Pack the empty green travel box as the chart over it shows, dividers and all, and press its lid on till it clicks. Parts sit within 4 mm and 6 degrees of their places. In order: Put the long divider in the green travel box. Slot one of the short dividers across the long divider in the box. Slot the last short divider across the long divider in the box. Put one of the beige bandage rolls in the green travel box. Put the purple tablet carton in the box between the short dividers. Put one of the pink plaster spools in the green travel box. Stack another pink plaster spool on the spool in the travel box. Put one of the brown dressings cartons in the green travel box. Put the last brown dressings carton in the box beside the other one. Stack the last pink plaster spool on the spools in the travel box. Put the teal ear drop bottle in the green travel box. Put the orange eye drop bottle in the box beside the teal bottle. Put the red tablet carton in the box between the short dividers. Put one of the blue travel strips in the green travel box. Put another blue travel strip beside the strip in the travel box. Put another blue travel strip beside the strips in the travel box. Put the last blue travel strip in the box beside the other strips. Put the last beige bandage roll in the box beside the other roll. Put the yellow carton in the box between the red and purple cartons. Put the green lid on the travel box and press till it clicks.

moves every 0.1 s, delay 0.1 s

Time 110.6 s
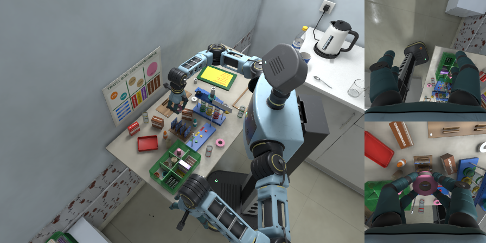C556 R498756436501600498567500574024t519480630i519520630m481520630r481480630e547716493 L509721299500600500412500548112t519566631i519434631m481434631r481566631e567700262

R505520426508497495500e462488435
R506524428508498495500e469493429
R506526432508498495500
R505525444506498496500
R504524459504499498500
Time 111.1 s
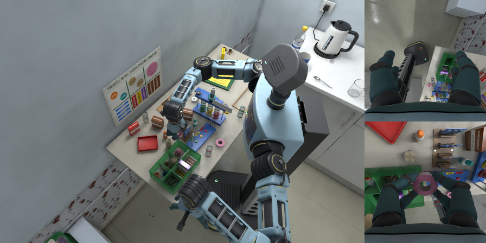C556 R498765403511599512563484576024t519480630i519520630m481520630r481480630e530712464 L509721299500600500412500548112t519566631i519434631m481434631r481566631e567700262

R503519478502499499500
R502514492
R502508499
R501505501
R501502501
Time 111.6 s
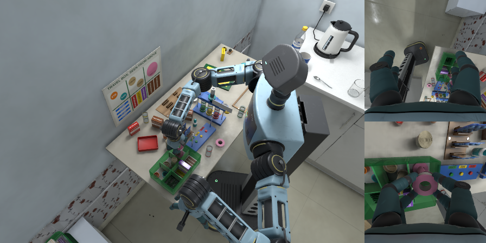C556 R499773392513598517562479576024t519480630i519520630m481520630r481480630e528715450 L509721299500600501412500548112t519566631i519434631m481434631r481566631e567700262

hold
hold
hold
hold
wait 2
R502499502
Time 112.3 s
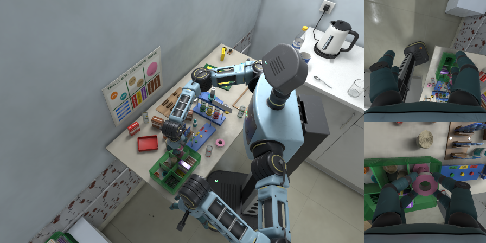C556 R499773392513598516562479576024t519480630i519520630m481520630r481480630e528715451 L509721299500600501412500548112t519566631i519434631m481434631r481566631e567700262

hold
hold
R502499502
hold
hold
R502508501
